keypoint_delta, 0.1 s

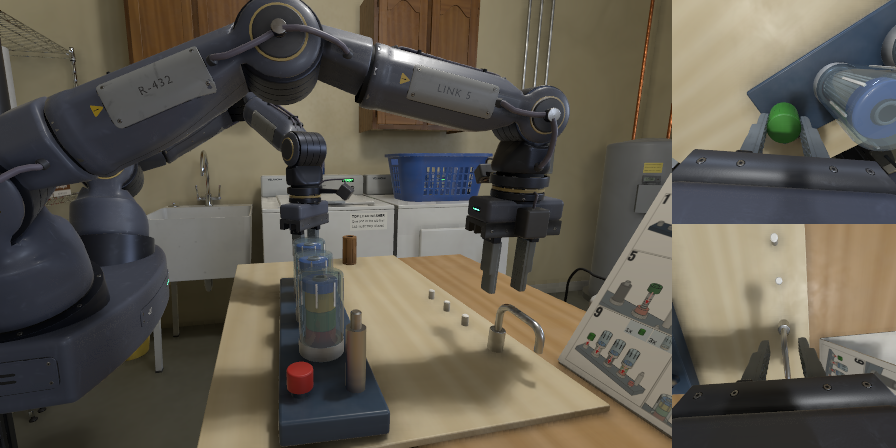R 236 166 472, -2 100 8, 98 0 19, 36. L -60 198 692, 1 100 -1, -46 0 -89, 39. Base. Camera 280, 0 17 99, 100 0 0

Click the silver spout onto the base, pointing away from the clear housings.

R499531498501501501500500502 L499501501491499488507499513 B500500500
